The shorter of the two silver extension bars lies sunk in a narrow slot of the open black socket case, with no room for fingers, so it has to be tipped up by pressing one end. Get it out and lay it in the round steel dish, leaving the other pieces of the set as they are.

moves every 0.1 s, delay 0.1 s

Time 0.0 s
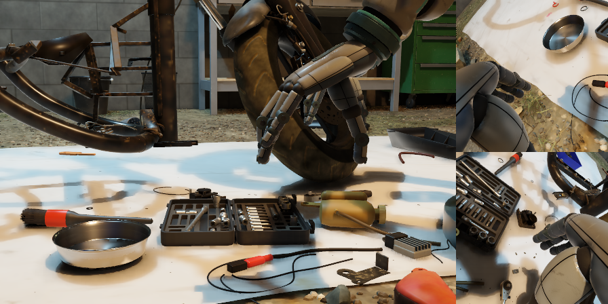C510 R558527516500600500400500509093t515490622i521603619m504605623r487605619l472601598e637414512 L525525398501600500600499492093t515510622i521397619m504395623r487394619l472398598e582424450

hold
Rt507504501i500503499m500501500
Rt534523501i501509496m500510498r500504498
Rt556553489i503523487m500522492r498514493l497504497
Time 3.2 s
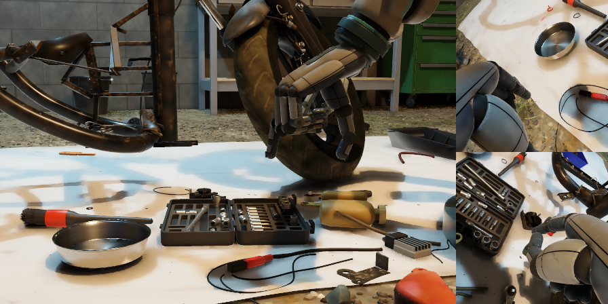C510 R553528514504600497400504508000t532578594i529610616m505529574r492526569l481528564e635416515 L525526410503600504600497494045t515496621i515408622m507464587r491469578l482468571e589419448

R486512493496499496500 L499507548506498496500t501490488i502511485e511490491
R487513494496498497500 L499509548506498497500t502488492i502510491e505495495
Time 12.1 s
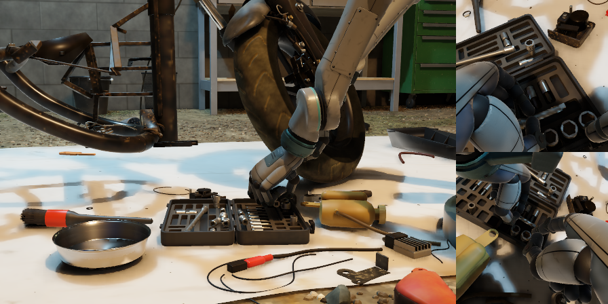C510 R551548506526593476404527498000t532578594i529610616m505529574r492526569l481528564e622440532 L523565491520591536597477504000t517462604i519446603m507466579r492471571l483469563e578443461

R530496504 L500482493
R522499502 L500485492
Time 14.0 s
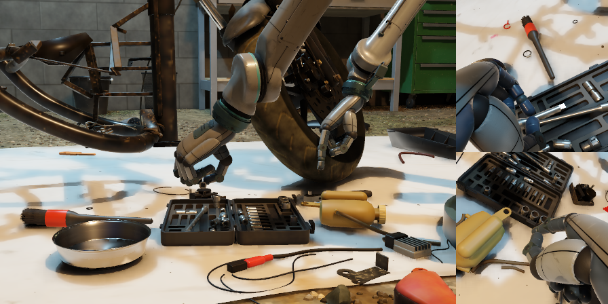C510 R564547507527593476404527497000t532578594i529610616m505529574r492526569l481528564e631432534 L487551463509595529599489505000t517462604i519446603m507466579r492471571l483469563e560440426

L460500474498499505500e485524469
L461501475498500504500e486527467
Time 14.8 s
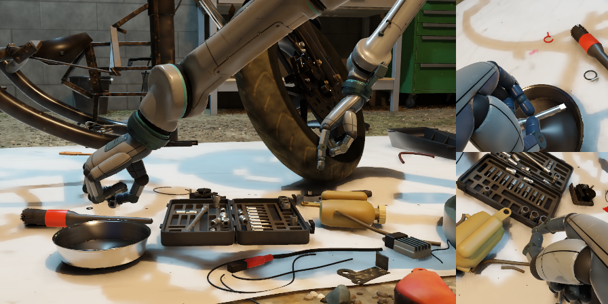C510 R564546507527593476404527497000t532578594i529610616m505529574r492526569l481528564e631432534 L454554442499597524600499506000t517462604i519446603m507466579r492471571l483469563e549467403

L493504497
hold
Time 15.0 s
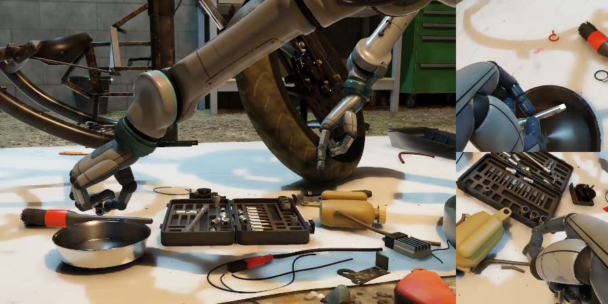C510 R564546507527593476404527497000t532578594i529610616m505529574r492526569l481528564e631432534 L450556439499597524600499506000t517462604i519446603m507466579r492471571l483469563e549472403

L500500501
Li500501500
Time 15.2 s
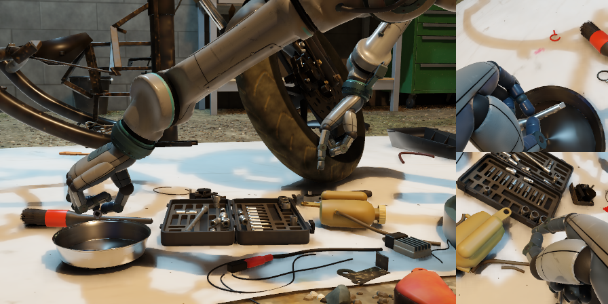C510 R564547507527593476404527497000t532578594i529610616m505529574r492526569l481528564e631432534 L450557439499597525600500506000t517462604i520447602m507466579r492471571l483469563e549473403

hold
hold
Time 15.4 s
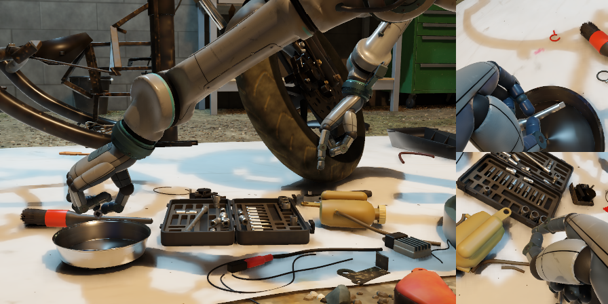C510 R564547507527593476404527497000t532578594i529610616m505529574r492526569l481528564e631432534 L450557439499597525600500506000t517462605i520447602m507466579r492471571l483469563e549473403

L500504500
L501510501
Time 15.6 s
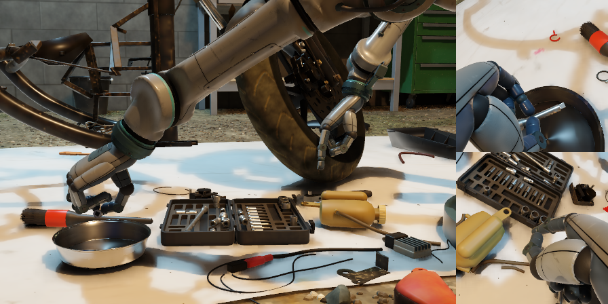C510 R564547507527593476404527497000t532578594i529610616m505529574r492526569l481528564e631432534 L450557439499597525600500506000t517462604i520446602m507466579r492471571l483469563e549473403

L501516501
L500520501
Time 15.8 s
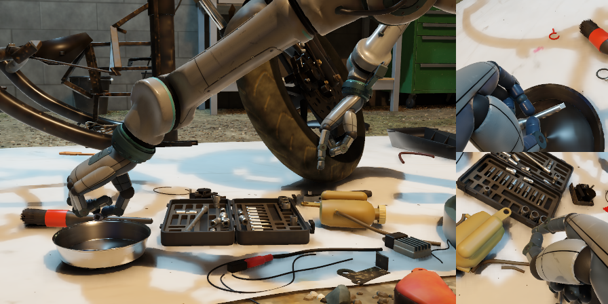C510 R564547507527593476404527497000t532578594i529610616m505529574r492526569l481528564e631432534 L450559439499597525600500506000t517462604i520446602m507466579r492471571l483469563e548474404

L501522501
L501521501
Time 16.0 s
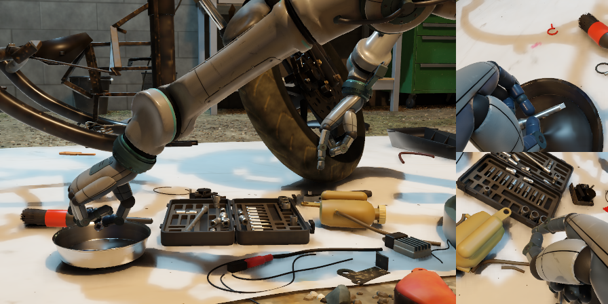C510 R564547507527593476404527497000t532578594i529610616m505529574r492526569l481528564e631432534 L450563439499597525600500506000t517462604i520446602m507466579r492471571l483469563e548477405

L500517500
L500513500
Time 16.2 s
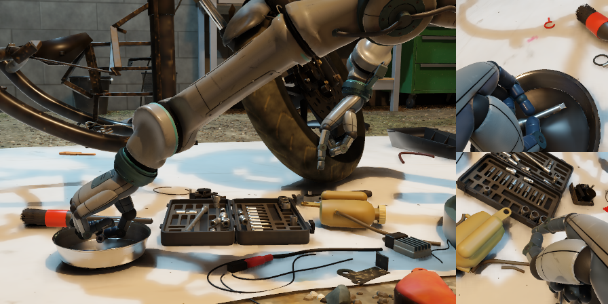C510 R564547507527593476404527497000t532578594i529610616m505529574r492526569l481528564e631432534 L450568440499597525600500506000t517462604i520446602m507466579r492471571l483469563e548480406

L500508500t500497498i500502499
hold
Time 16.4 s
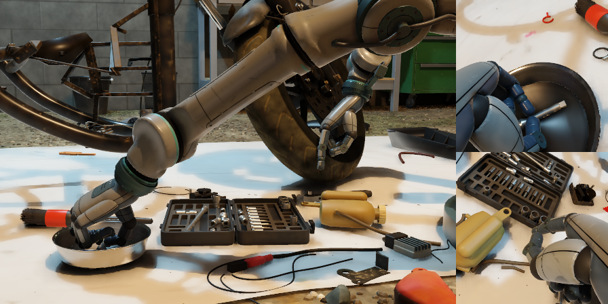C510 R564546507527593476404527497000t532578594i529610616m505529574r492526569l481528564e631432534 L450570440499597525600500506000t518462604i520446602m507466579r492471571l483469563e548483407

L501503500
hold
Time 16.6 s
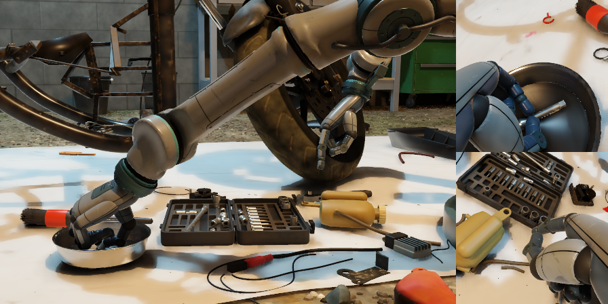C510 R564546507527593476404527497000t532578594i529610616m505529574r492526569l481528564e631432534 L450571440498597525600500506000t518462604i520446602m507466579r492471571l483469563e548483407

L501502500
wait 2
Lt500499499i500501499
Lt500500499i500500499r500500499
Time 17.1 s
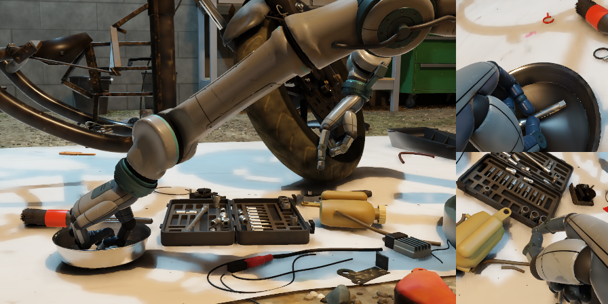C510 R564547507527593476404527497000t532578594i529610616m505529574r492526569l481528564e631432534 L450570440498597525600500506000t517462604i520446602m507466579r492471571l483469563e548483407

Lt500503501i500498501r500501500
Lt500505501i499496501r499500500
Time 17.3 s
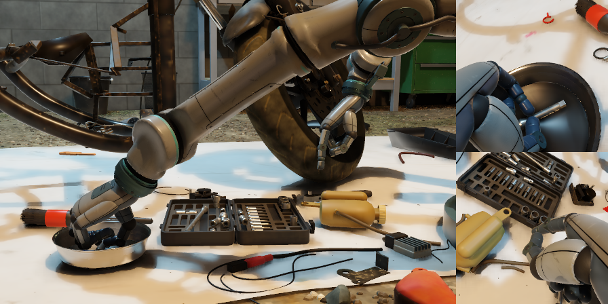C510 R564547507527593476404527497000t532578594i529610616m505529574r492526569l481528564e631432534 L450571440499597525600500506000t518462604i520446602m507466579r492471571l483469563e548483407

Lt500506500i499492502m500500502r500499502l500500502
Lt500503499i498492502m500499503r500499503l500500504
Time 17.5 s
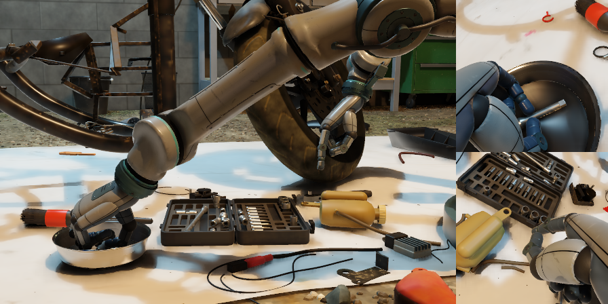C510 R564547507527593476404527497000t532578594i529610616m505529574r492526569l481528564e631432534 L450571439499597525600500506000t517465605i519444602m507466579r492471571l483469563e548483407

Li499495501r500499503l500500504
Lt500499500i500499501m500499503r500499503l500500504
